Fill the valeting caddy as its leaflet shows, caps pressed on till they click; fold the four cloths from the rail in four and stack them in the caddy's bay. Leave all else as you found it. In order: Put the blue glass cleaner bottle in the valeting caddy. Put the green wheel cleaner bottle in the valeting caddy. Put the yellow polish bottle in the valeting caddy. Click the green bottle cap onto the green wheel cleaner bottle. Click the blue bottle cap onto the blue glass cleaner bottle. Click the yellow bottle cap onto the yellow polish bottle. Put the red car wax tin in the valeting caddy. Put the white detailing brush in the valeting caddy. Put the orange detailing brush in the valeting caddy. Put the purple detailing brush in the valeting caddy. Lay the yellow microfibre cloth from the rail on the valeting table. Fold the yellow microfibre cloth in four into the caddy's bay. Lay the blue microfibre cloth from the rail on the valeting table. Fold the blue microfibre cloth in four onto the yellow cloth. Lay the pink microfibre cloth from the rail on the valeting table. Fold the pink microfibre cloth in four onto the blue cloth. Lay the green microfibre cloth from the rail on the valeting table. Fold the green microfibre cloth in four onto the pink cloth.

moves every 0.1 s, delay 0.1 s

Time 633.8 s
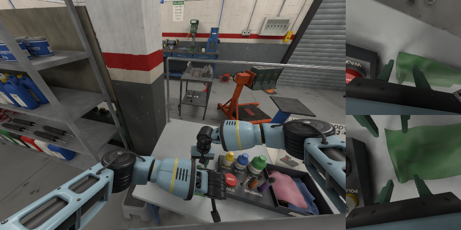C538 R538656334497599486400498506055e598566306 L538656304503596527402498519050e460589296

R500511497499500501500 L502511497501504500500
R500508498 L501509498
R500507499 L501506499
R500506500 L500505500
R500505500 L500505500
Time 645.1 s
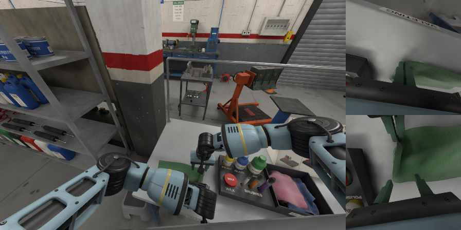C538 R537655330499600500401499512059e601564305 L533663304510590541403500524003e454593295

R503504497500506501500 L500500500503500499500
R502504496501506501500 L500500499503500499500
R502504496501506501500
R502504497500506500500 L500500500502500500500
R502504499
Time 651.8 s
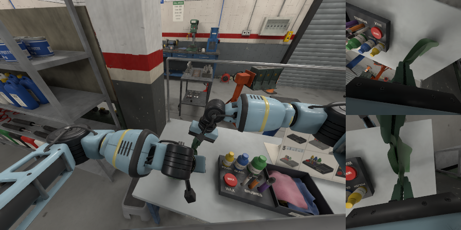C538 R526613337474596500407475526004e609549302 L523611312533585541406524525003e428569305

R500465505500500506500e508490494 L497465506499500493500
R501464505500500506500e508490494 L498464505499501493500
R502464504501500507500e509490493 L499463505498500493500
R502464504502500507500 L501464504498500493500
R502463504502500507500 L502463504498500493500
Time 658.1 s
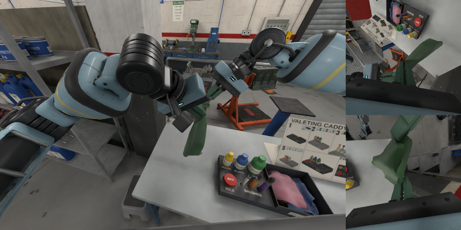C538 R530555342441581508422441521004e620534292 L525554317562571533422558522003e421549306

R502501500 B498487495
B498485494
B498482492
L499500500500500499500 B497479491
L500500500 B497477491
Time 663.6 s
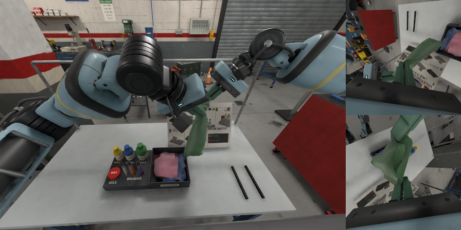C538 R529556342441580508422441521004e620534292 L525554318563571533422559522003e420550306

hold
hold
hold
hold
hold
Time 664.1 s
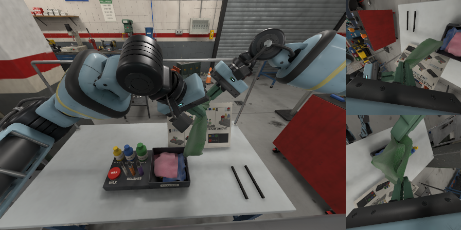C538 R529556342441580508422441521004e620534292 L525554318563571533422559522003e420550306

hold
hold
hold
hold
hold
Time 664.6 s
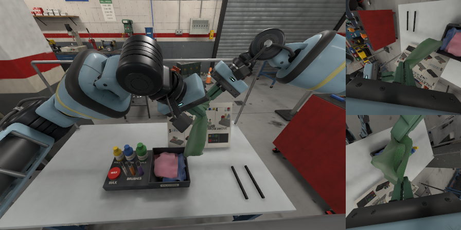C538 R530556342441580508422441521004e620534292 L525554318563571533422559522003e420550306

hold
hold
hold
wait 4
R499501500500499499500 L499501500500499501500
R498503500500499498500 L499503500500499502500
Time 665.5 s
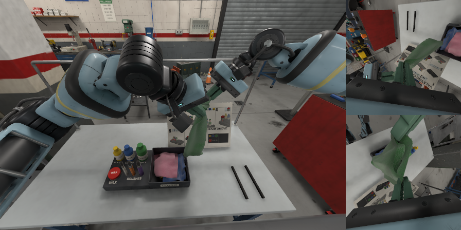C538 R529556342441581508422441521004e620534292 L525554318562571533422559521003e420550306

R497506501499498496500 L498506500501498504500
R495509502498497494500 L497509501501497506500
R493512502498496492500 L497511501502495507500
R492514502499495491500 L497513502502495508500
R492514502499495491500 L496513501502495509500
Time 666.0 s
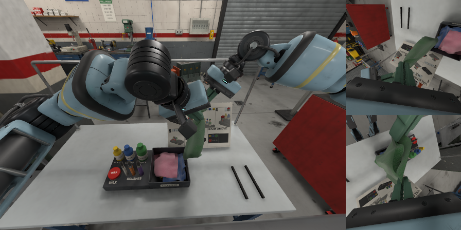C538 R527560343450586502415450518004e615533296 L523558318553576538415550518003e422547306

R492513502498495491500 L496513501501495509500
R492514502498495491500 L496514501501495509500
R492514502498495491500 L496514502501495509500
R492515501499495491500 L496515501501495509500
R492515501499495491500 L496516501501495509500
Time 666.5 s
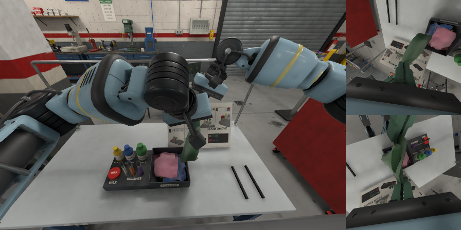C538 R522568344465593495407465510004e605532302 L521566319536582544407535511003e427544307

R491516502499495490500 L496517501501495510500
R490517502500496490500 L495517501501495510500
R490518501500496490500 L494517501500496510500
R491518501500496490500 L494518501500496510500
R491518501500496491500e477497507 L494519501500496510500
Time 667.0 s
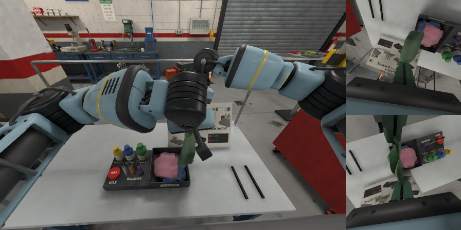C538 R517577345483598492402483503004e593532307 L518575320517586548402517503003e433543308

R490517501500495491500 L495518500500496509500e511497500
R491515501500496491500 L495516500500496508500e510494500
R492514501500497492500 L495514500500497508500e509492499
R495510500500498495500 L497510501500498506500e506491499
R497505500501498497500 L499505500500499503500e504491499
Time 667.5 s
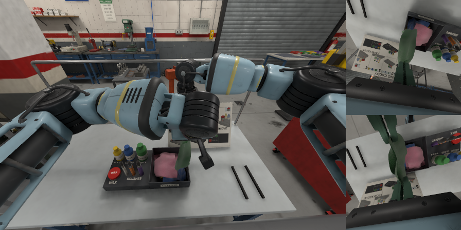C538 R513586345499600491400498496004e581532311 L515584320500587549400502496003e439541308

R499503500 Le502495500
hold
L500500500
hold
hold
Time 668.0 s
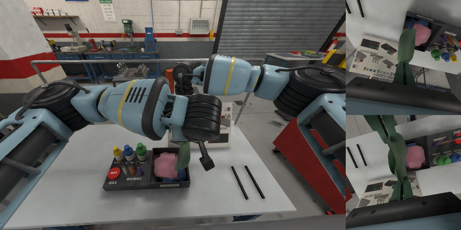C538 R512586345500600492400500495004e579532311 L515585320498587549400500495003e439538307

hold
hold
hold
hold
hold
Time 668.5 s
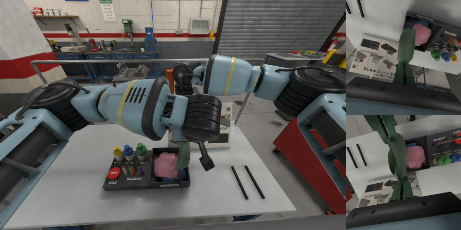C538 R512586345500600492400500495004e579532311 L515585320498587549400500495003e439538307

hold
R500501500499499500500 L501501500500498500500
R501503499499498500500 L503503499500497500500
R502505499500496500500 L505505499500496501500
R502506498501494500500 L507506499500494501500
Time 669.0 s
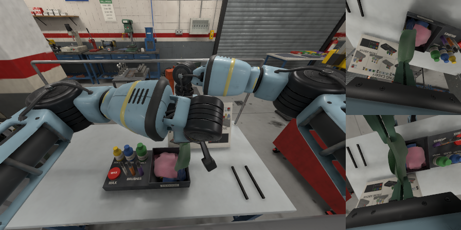C538 R513587345500600491400500493004e579532311 L516586320497587549400500493003e441539307

R501508498500493500500 L507508498500493500500e513500499
R499509498500493500500 L504509499500493500500e509496498
R494509498 L497508499e501494499
R489508498 L491507499e493495500
R487508499 L488508499e488499501
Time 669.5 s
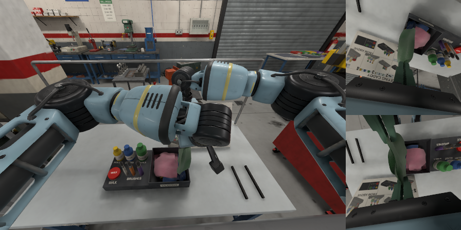C538 R511592344501600492401500483004e579534312 L517590320491587548401500483003e445538307

R486506500 L487507499e487501500
R487508499 L486508499e487503501
R487508498 L487508498
R487509499 L487508498
R487506500 L487507499500501500500
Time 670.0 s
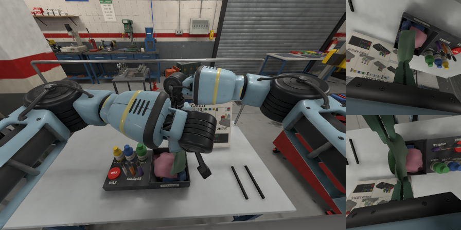C538 R504596343501600491401500483004e573537313 L510594319491587548401500483003e439539307

R488507499500501500500 L486508499
R488508499 L486508499500501500500
R488508499500501500500 L487507499500501500500
R488508499500501500500 L487507499500501500500
R489507500 L488507499500501500500
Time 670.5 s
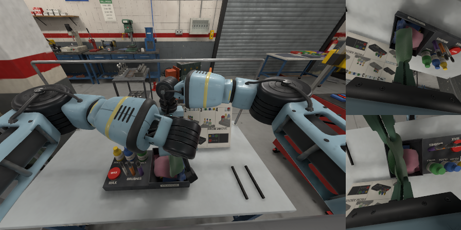C538 R497600343501600491401500485004e566539314 L503598318493587548401500485003e431541307

R490506499 L490506499
R493504499500501500500 L493504500
R496502500 L496503500
hold
hold
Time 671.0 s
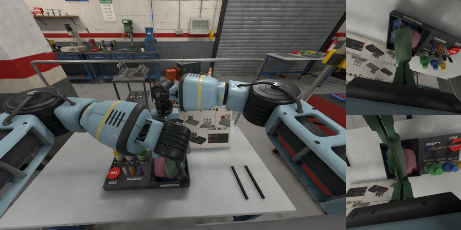C538 R493602343501600491401500486004e562541314 L498601318493587548401500486003e427543307

hold
hold
hold
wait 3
R501498500 L500497500
R502494500 L501494500500501500500
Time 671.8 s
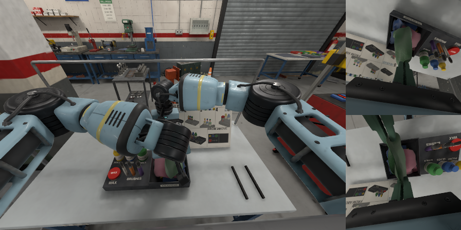C538 R493602343501600491401500486004e562541314 L498600318493587548401500486003e427543307

R504488500 L504488501
R507483500500501500500 L506484501500501500500e505487499
R509479501500502500500 L508479500500501500500
R510477501 L509476500500502500500
R512478501500501499500 L510478501
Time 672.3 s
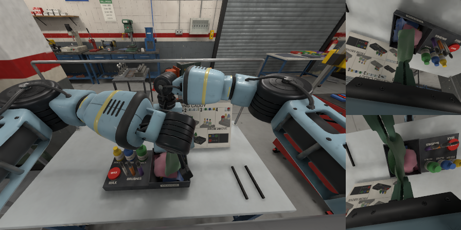C538 R497594343501600491401499488004e565537314 L501592318495587548401500488003e428538306

R514481501500502499500 L512482501500501501500
R518488501 L516487501500501501500
R522492502500501500500 L521492501500501500500
R525497502500501500500 L524497502500501500500
R526499502500501500500 L525498502500502500500
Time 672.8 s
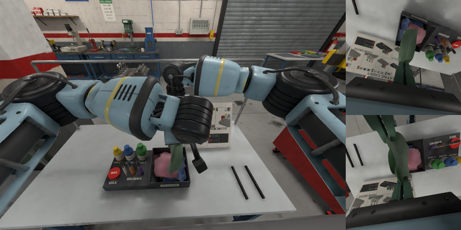C538 R506586344501600491400500490004e573533312 L510585319495588548400500490003e435534306

R527500501500501500500e523497495 L526499501
R527499501500501500500 L526500501
R526499501500502500500 L525500501500501500500
R526501502 L525500502500502500500
R526500502499501499500 L525499502
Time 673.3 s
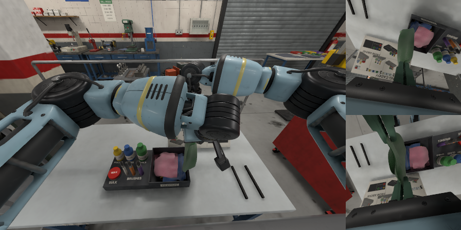C538 R520587345500600492400500493004e585532310 L524585320496588548400500493003e448534306

R526499502500501499500 L524500502500501500500
R521504501500501500500 L520504501500501500500
R514509501 L514509500
R507515500 L507515500e506504500
R501518500 L501518501
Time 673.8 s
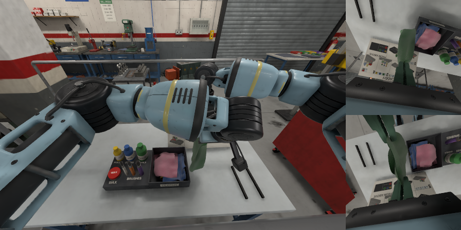C538 R531589346500600491400500495004e594534307 L534587320497588548400500494003e458536305

R497518500 L497517500
R494514500 L494514500
R489510499e491501503 L489510499
R484506499500499500500 L484506499
R480502499 L482503499500499500500
